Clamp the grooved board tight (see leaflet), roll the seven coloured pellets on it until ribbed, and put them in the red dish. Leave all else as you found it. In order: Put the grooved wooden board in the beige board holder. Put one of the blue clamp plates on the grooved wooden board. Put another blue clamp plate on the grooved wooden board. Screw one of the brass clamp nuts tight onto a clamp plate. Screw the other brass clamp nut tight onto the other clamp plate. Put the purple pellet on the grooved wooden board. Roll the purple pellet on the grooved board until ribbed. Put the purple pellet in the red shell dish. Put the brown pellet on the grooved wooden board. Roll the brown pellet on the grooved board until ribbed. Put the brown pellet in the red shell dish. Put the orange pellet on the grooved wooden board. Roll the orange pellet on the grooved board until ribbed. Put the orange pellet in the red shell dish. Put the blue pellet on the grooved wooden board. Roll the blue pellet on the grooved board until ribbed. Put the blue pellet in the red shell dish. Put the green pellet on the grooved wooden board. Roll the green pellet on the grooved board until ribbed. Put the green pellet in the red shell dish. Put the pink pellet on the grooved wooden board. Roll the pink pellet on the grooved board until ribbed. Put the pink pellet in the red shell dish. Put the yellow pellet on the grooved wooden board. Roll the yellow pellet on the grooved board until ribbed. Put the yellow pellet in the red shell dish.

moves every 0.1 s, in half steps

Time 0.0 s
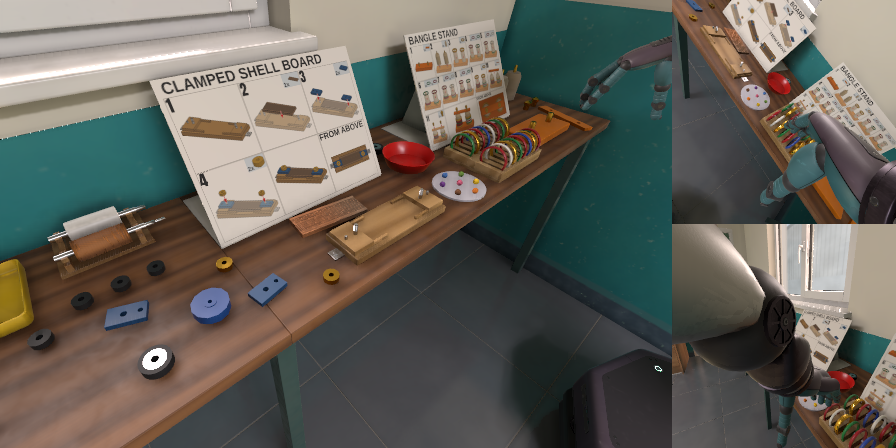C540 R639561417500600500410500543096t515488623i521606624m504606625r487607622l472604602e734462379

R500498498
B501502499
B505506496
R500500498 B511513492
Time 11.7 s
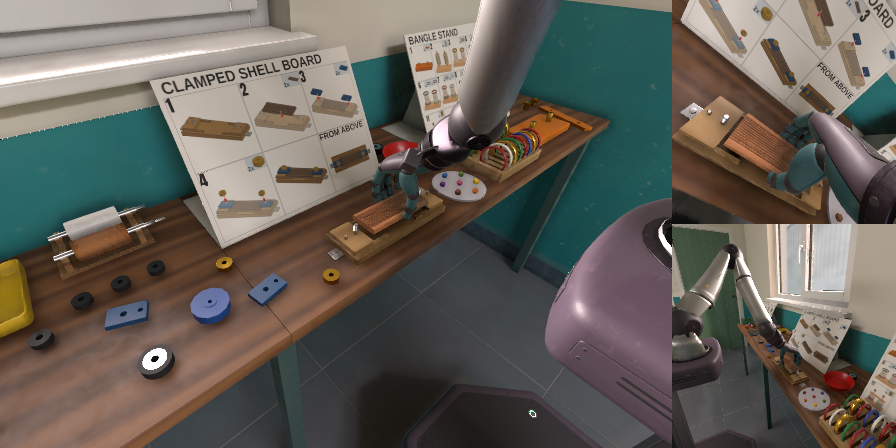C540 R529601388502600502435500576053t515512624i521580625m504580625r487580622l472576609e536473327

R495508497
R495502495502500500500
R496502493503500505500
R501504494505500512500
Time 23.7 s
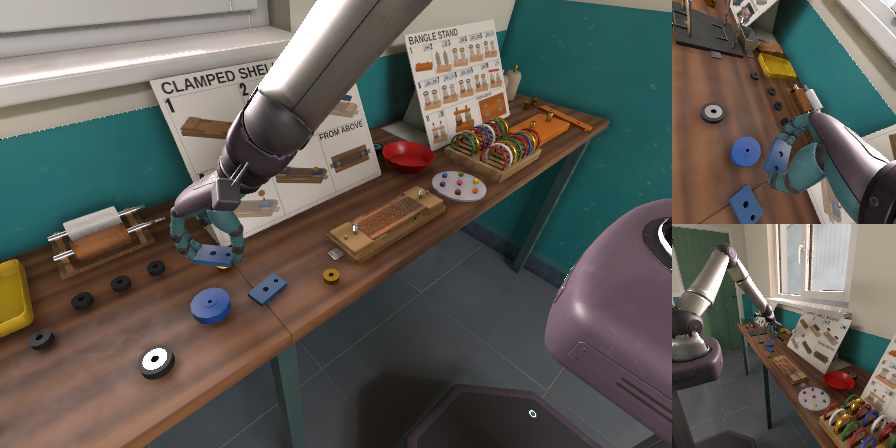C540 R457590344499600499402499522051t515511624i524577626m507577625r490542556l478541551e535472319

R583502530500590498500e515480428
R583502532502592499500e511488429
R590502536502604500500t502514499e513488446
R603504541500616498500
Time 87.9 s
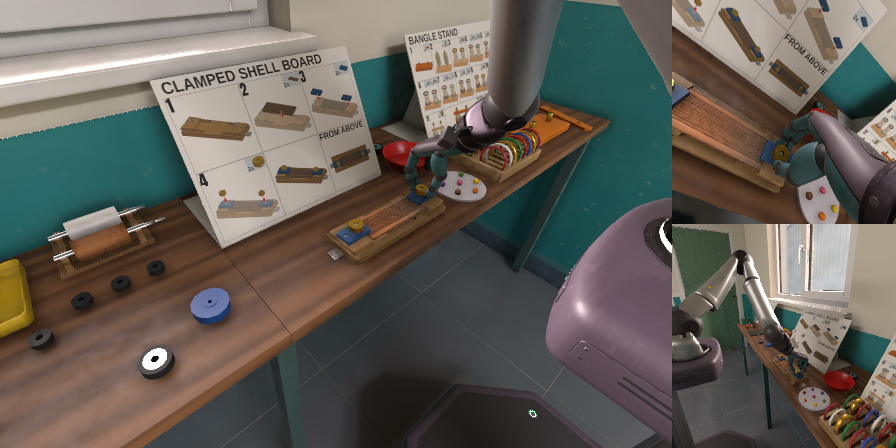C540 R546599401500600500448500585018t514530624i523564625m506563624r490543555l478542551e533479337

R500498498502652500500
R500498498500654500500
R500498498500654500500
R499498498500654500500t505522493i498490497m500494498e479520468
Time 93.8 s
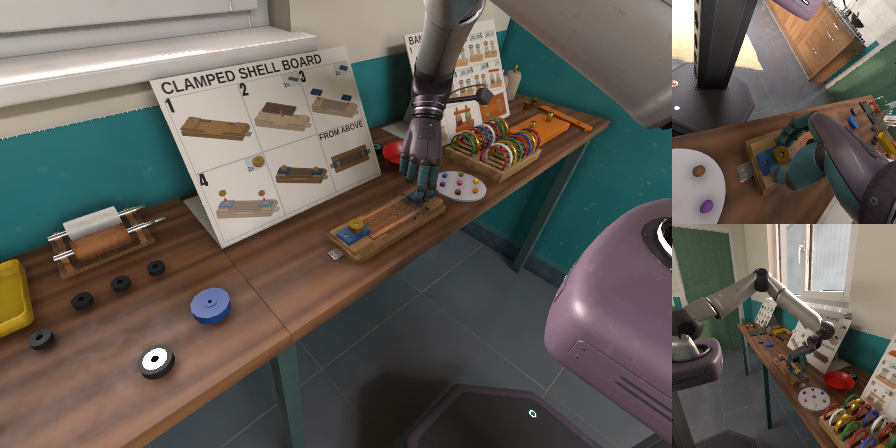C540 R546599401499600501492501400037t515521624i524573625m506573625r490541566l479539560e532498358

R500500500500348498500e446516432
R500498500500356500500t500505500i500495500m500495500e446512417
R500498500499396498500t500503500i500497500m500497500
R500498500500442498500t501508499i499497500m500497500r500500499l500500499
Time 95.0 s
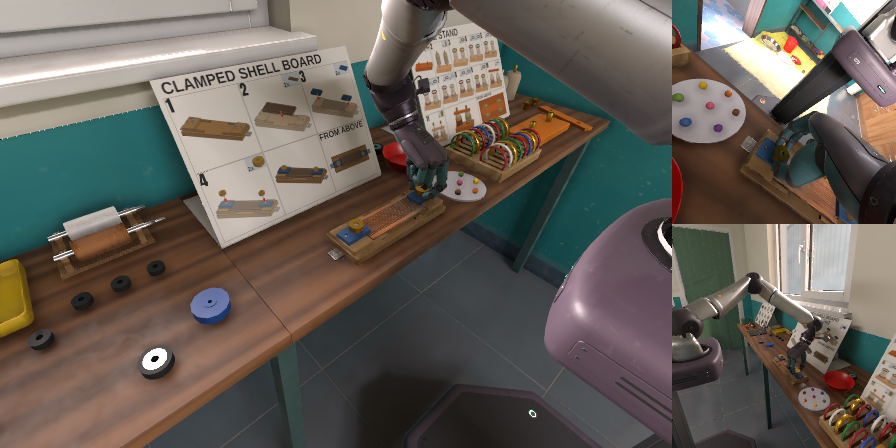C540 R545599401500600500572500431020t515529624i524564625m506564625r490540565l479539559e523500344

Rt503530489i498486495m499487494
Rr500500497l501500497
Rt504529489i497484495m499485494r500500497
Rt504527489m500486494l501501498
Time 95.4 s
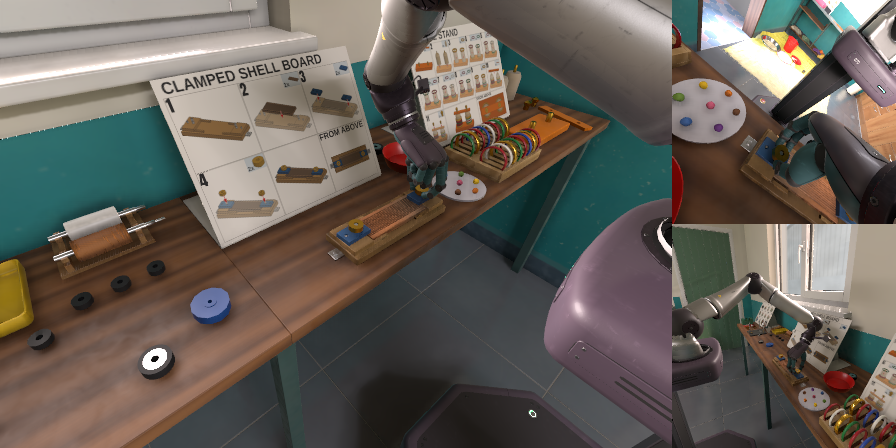C540 R545599401500600500572500431018t514530624i524564625m505562624r490540561l479539555e523500344

Rt504526490i497485495m500487495r500500497l500500498
Rt504524491i498487495m500489495l500500498
Rt504522492i499488496m500490496r500501497l500500498
Rt504520493i499489496m500491496l500501498
R502498500500526500500t503518494i499490497m500492497r500501498
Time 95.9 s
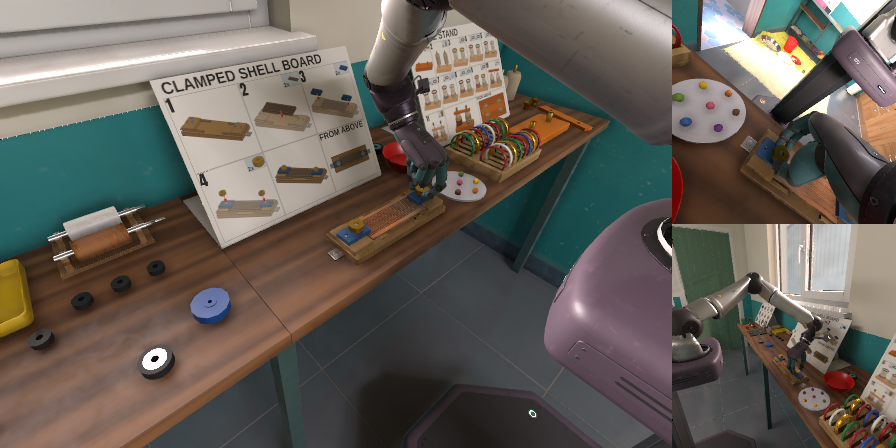C540 R545599401500600500572500431018t515530624i524564625m506563625r490541558l479540553e523500344

R504498501500570500500r499501498l500501499
R504500501500614502500l500501499
R504498501500640502500t503517495r499501499
R504498499500650502500t503518495r500502499l500501499
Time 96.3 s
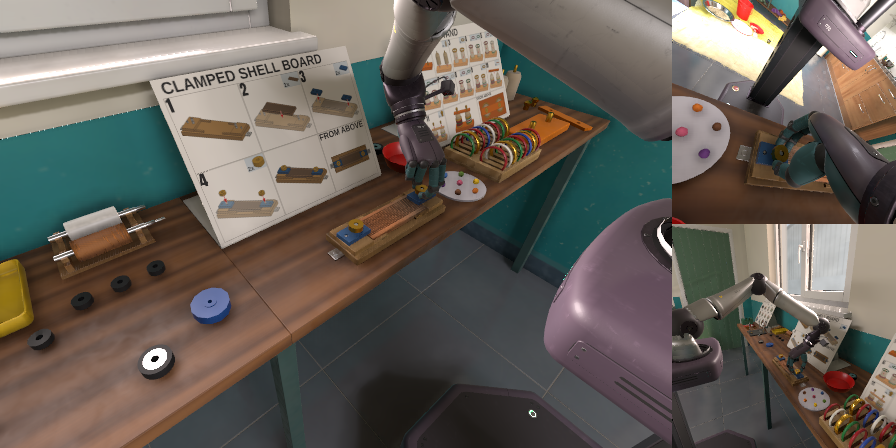C540 R545599401500600501530501404019t515529624i524564625m506563625r490542556l478541551e527501352

R504498499500652502500
R504498499500652502500
R504498499500652502500
R504498499500652502500
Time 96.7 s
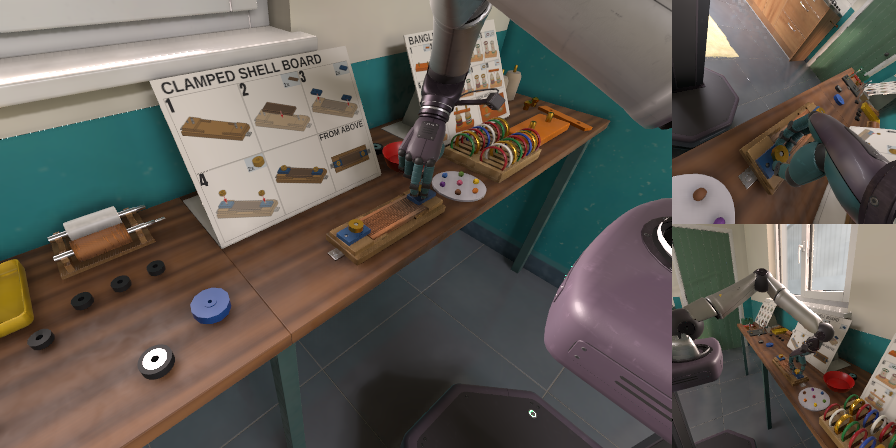C540 R545599401500600501447501415019t514529624i524563625m506562625r490543556l478542551e533497359

R502498499500652502500e516456485
R502498499500652502500
R503498497500652502500
R503498497500652502500e492450437
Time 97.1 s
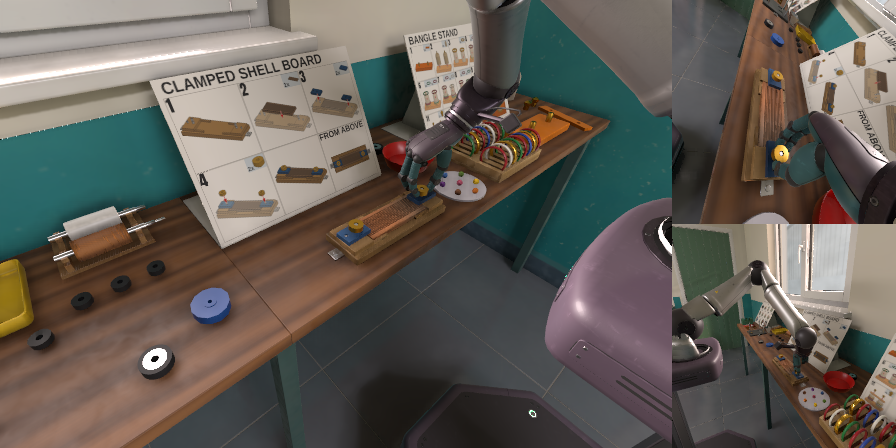C540 R545599401500600500401500484019t515529624i524563625m506562625r490543556l478542551e536489355

R503498497500652502500
R501498496500652500500
R501498496500652500500t504518494i498492497m499493497e473460387
R501498496500652500500
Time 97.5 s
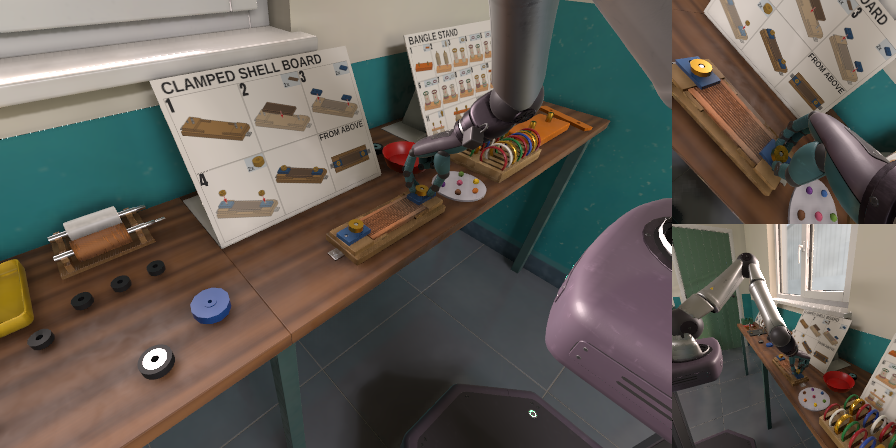C540 R545599401500600500424500564019t515528624i524563625m506562625r490543556l478542551e533481341

R501498496500652500500i499492498m500494498
R501498496502652500500t503520494
R501498496502652500500t503522493i499491497m500493497
R499498496500652500500i498491497
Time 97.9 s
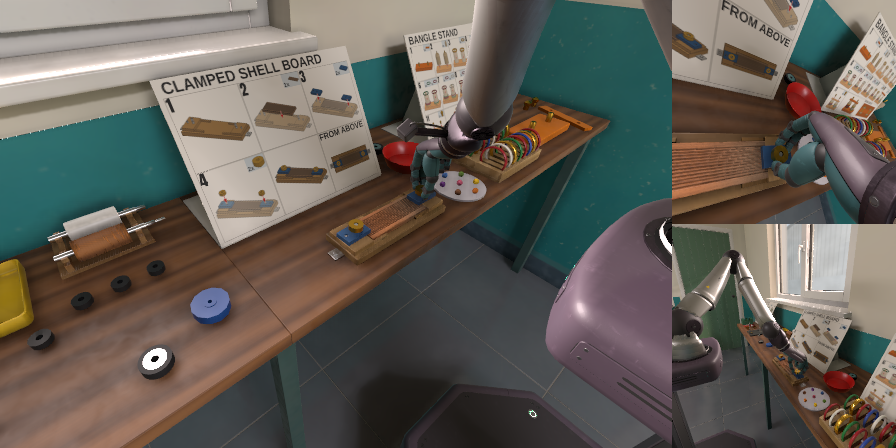C540 R546599401500600500499500600019t515528624i524563625m506561625r490543556l478542551e531478324

R499498498500652500500t503520493i498492497m500494497e485512476
R499498498498652500500t504520494
R499498498500652500500
R499498498498652500500
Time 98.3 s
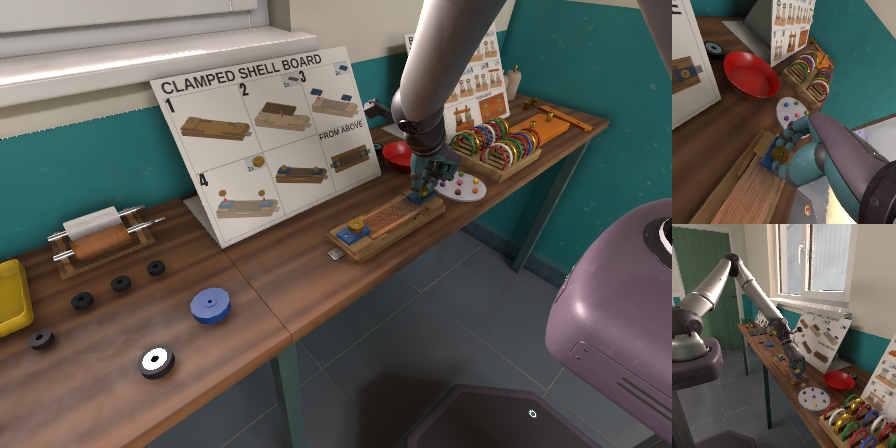C540 R546599401499600501575500566019t514528624i523563625m506562625r490543556l478542551e528481323

R498498500498652500500
R500498500498652500500
R500498500498652500500
R500498500498652501500
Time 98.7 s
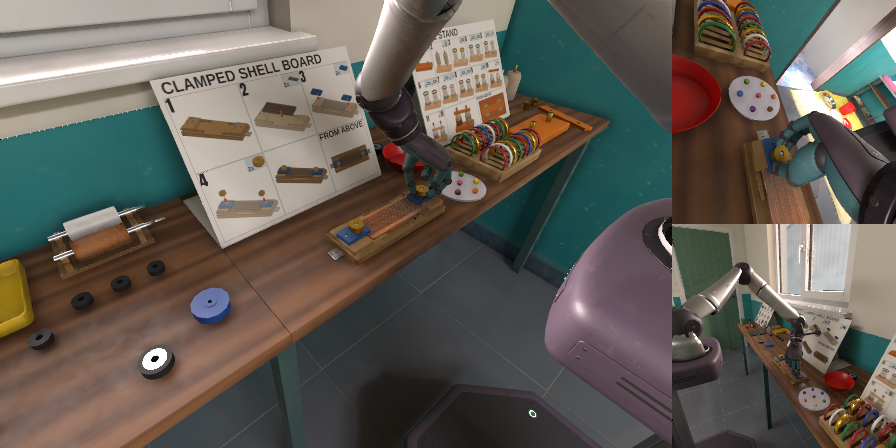C540 R545599401500600501599500486019t514529624i524563625m506563625r490543556l478542551e524490334

R502498500498652501500
R502498500498652501500t505520493i499490497m499491496
R502498500498652501500
R502498499498626501500t509521493m499489495
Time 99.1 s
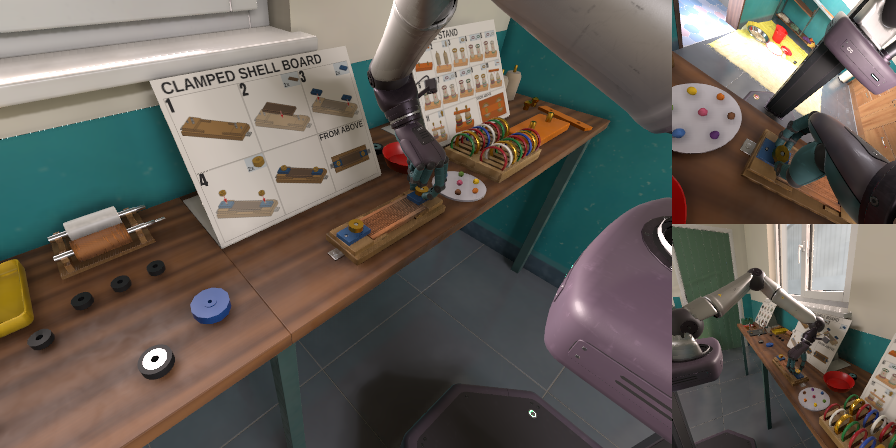C540 R546600401501600501554501416018t512530624i524562625m506565625r490543556l478542551e528496351

R499498498497580503500
hold
Rt510519494i497493498m500487495
hold
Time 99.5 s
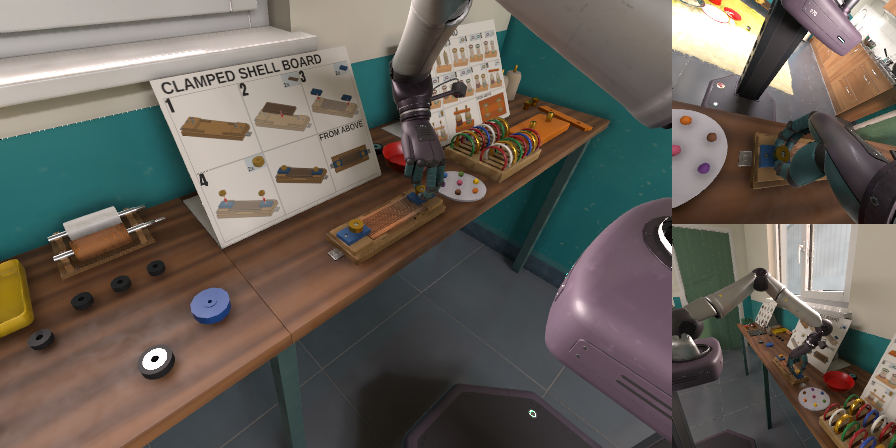C540 R546600401500600500523500403018t512530623i525561625m506565625r490543556l478542551e532497356

R499498498
R499498498500504500500
R499498498500522500500t511519494m499488495
R499498496500542500500e501510506
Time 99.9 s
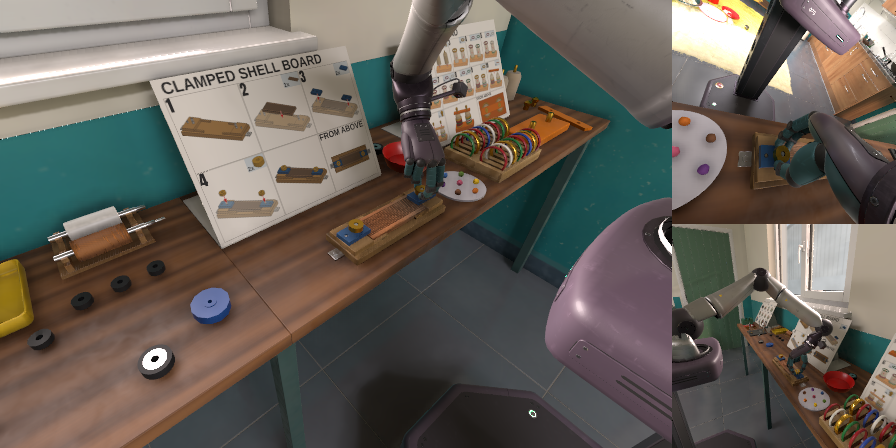C540 R546599401501600500520500402018t512530623i525562625m506565625r490543556l478542551e532497357

R501498496500558502500e471550493
R501500496500564502500t511518494e433608470
R499498498500550502500e428622464
R502498499502530500500m500492497
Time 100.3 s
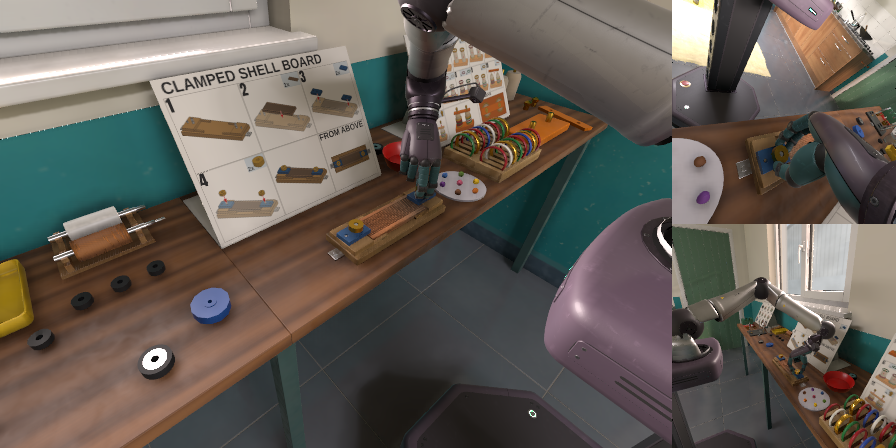C540 R545599401500600499488500401019t513529624i524563625m506563624r490543556l478542551e525509354

hold
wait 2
Rt511517495i498492497m499493497
Rt505508498i499496499m500497499
Rt500499500i500501500m500501500
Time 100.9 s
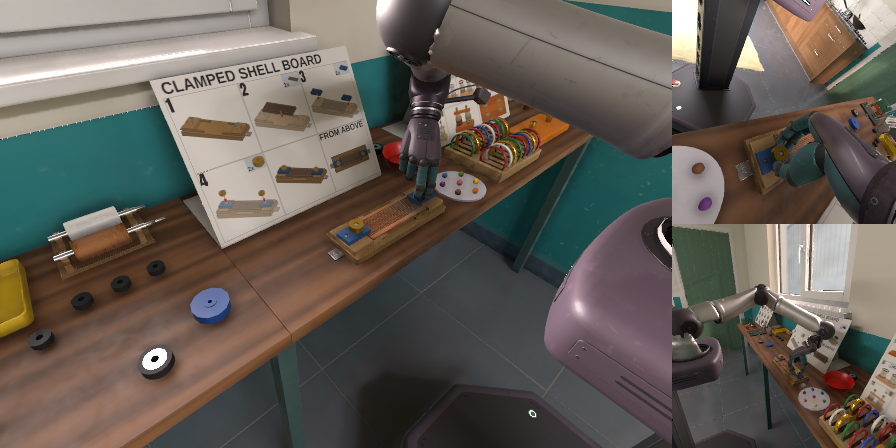C540 R545599401500600500483500401020t513528624i524563625m506563625r490543556l478542551e522514352

Rt500497500i500503500m500502500
Rt500496500i500505500m500504500
Rt501493500i500509500m500508500r500499502l500499501
Rt502494500i500507500m500508500r500498506l501498505
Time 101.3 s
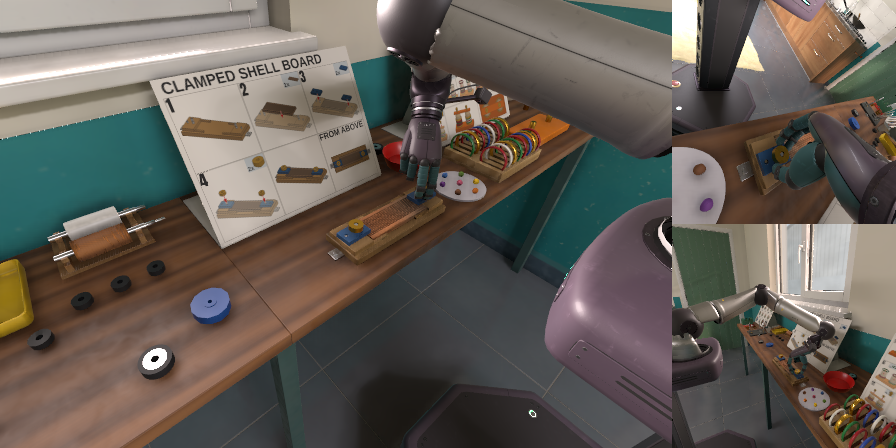C540 R546599401500600500482500402029t513524624i524568625m506568625r490543556l478542551e522514352

Rt502497500m500505500r500498504l500499504
Rr500497504l500499503
R500498500500474500500r500498504l501498503e492510490
R500498500500438500500l501498503
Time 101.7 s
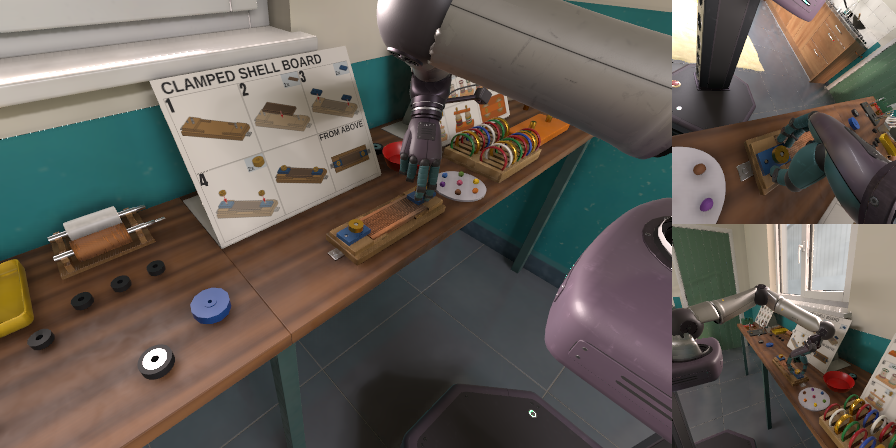C540 R546599401500600500485500401037t515521624i524573625m506573625r490540562l478539555e522514352

R500498500500408500500e474522461
R500498500500392500500r500500502l500500502
R500500498500388500500
R500500498500386500500r500501501e465514422
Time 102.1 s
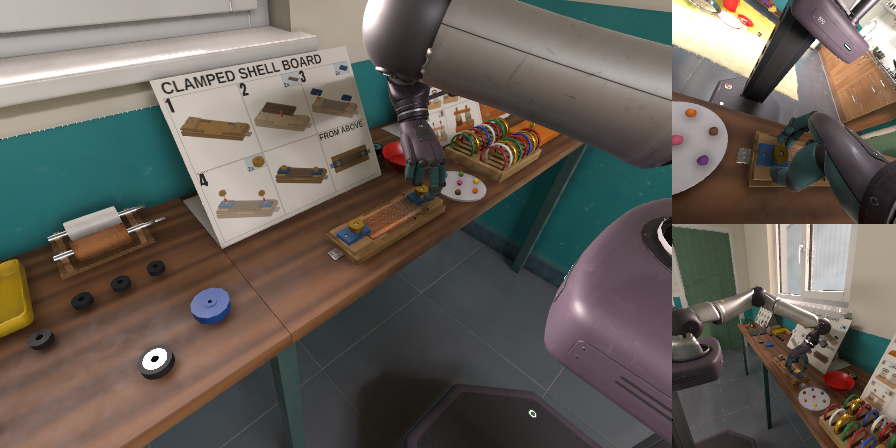C540 R545599401499600500539501408037t515521624i524573625m506573625r490539565l479538559e518516344

R500500498500386498500r500501501l500501501
R502498500500386498500t500501500i500498500m500499500
R502498500500412498500t500511500i500489500m500489500
R502498500500448498500t501505500i499498500m500498500
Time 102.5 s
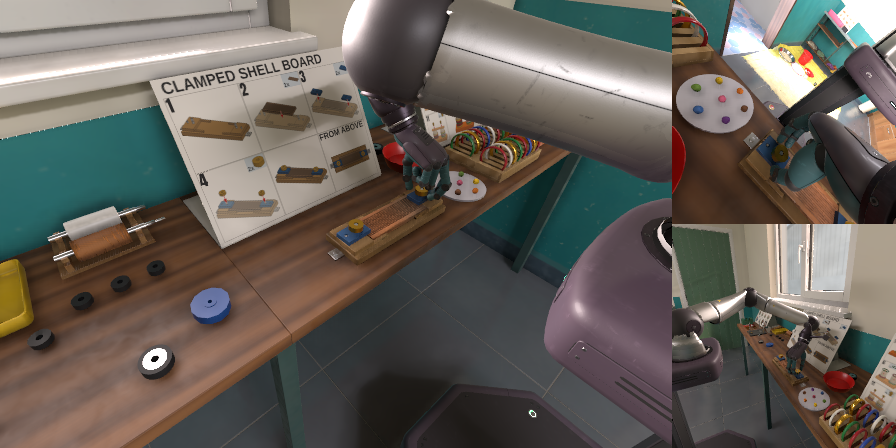C540 R545599401500600500586500449032t515523624i524570625m506570625r490540566l478539559e513517330

Rt500500501i499499500m500499500
R502500500500494500500t500503500i500499500m500496500
Rt500503500i501500500m500496500
Rt500505500i500501500m500495500
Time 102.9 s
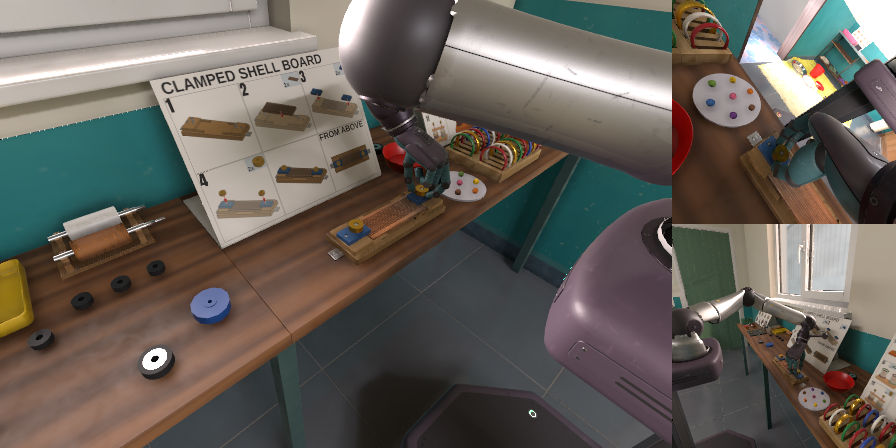C540 R545599401500600500590500457023t515528624i524567625m506565625r490540566l478539560e513517328

Rt500504499i499498499m500498499
Rt501513496i499492498m500494497r500500498l501500498
Rt501514495i499491498m500494497r500500497
Rm500494498l501500497
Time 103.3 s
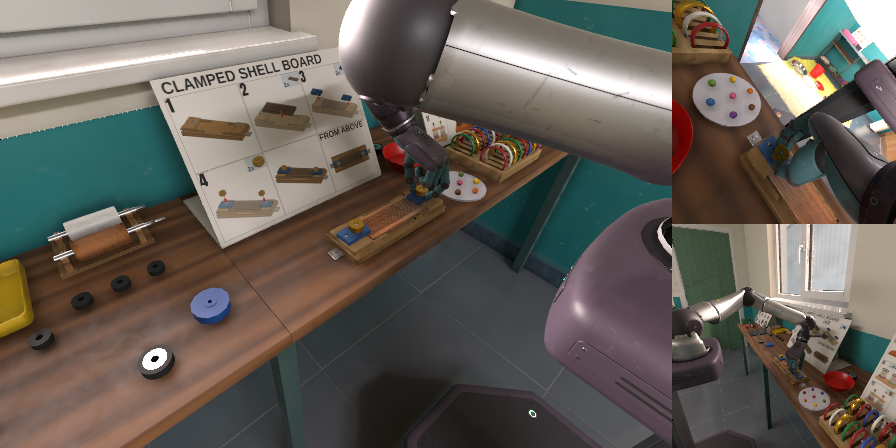C540 R545599401500600500590500457020t515530624i524566625m506564624r490540564l479539557e513517328

Rt501516495i499492498m500493497r500500497
Rt502519494i499490498m500491497r500500497l501500497
Rt502520493r500500497
Rt502521493i498489497r500500497l500500498
Rm499491497r500500497l500500498
